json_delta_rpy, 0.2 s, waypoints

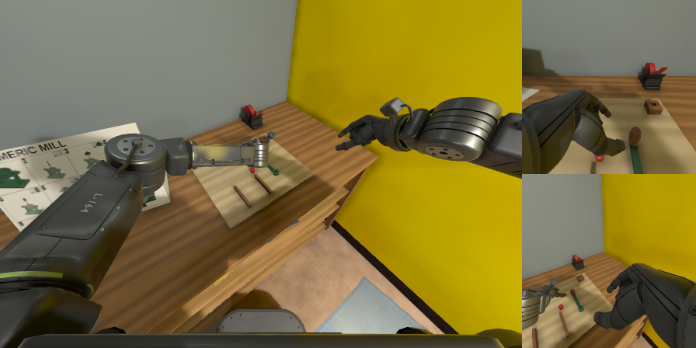R 485 -194 321, 24 60 -76, 93 -36 1, 23, tips 12 15 104, 12 64 105, 5 36 62, -9 34 55, -18 32 50. L 681 23 106, 52 -36 -77, -56 -83 1, 27, tips 12 -12 105, 13 -67 105, 5 -37 63, -8 -34 56, -18 -33 50. Base. Head 0 49. Camera 136 1 599, 66 0 -76, 0 -100 0

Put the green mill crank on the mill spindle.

{"right": {"position": {"x": -0.8, "y": 0.4, "z": 0.5}, "rotation": {"roll": -0.4, "pitch": -0.3, "yaw": 0.4}, "thumb": {"thumb_x": -0.3, "thumb_y": 0.4, "thumb_z": -0.3}, "index": {"index_x": 0.4, "index_y": 0.1, "index_z": -0.3}, "middle": {"middle_x": 0.0, "middle_y": 0.0, "middle_z": 0.1}, "ring": {"ring_x": -0.1, "ring_y": 0.3, "ring_z": 0.0}, "little": {"little_x": 0.2, "little_y": 0.0, "little_z": 0.1}}, "left": {"position": {"x": 3.4, "y": -2.7, "z": -4.6}, "rotation": {"roll": -0.1, "pitch": -0.3, "yaw": 0.8}, "thumb": {"thumb_x": 0.1, "thumb_y": 0.3, "thumb_z": 0.0}, "index": {"index_x": 0.0, "index_y": -0.1, "index_z": 0.0}, "middle": {"middle_x": 0.0, "middle_y": -0.3, "middle_z": 0.4}, "little": {"little_x": 0.2, "little_y": 0.0, "little_z": 0.1}}, "base": {"forward": 0.2, "left": -0.4, "turn_left": 0.0}, "head": {"pan": 0.1, "tilt": 0.0}}
